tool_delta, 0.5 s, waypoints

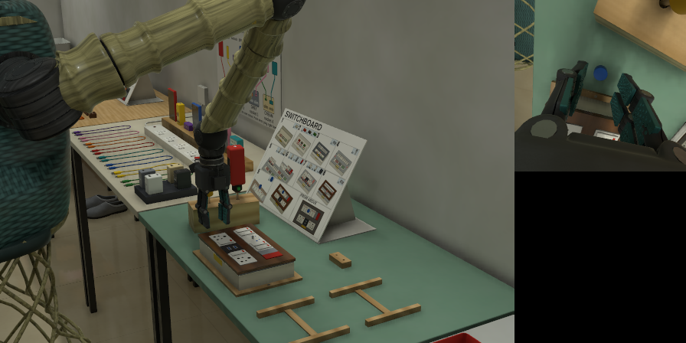R -128 720 1733, 0 100 0, 89 0 46, 45. Base. Camera 789, -1 32 95, 100 2 0

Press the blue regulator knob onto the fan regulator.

R501501544500500501500 B500500500
